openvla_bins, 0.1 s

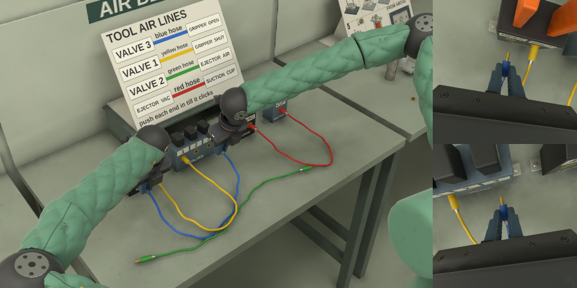R 13 15 1514, -19 58 79, 78 -39 48, 12. L -193 119 1390, -19 58 79, 78 -40 48, 12. Base. Camera 1038, -1 -77 -63

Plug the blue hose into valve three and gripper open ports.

128 129 129 128 128 128 0 127 129 129 128 128 128 1 128 128 128
